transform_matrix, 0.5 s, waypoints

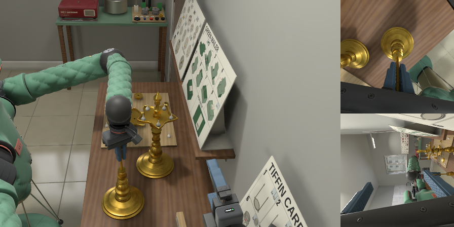R 624 -750 534, 15 99 7, 17 4 -99, 110. L 511 -323 250, 0 0 -100, -97 -25 0, 8. Camera 338 -1176 1087, 31 74 -59, 94 -34 5
right matrix: 0.974 0.167 0.150 0.624 -0.159 0.040 0.986 -0.750 0.159 -0.985 0.066 0.534; gripper: 0.110
left matrix: 0.249 -0.969 0.001 0.511 -0.969 -0.249 -0.002 -0.323 0.002 0.000 -1.000 0.250; gripper: 0.008

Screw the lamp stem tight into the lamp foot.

right matrix: 0.975 0.167 0.150 0.624 -0.159 0.040 0.987 -0.750 0.159 -0.985 0.065 0.534
left matrix: 0.249 -0.968 0.006 0.511 -0.968 -0.249 0.005 -0.322 -0.003 -0.007 -1.000 0.250; gripper: 0.024
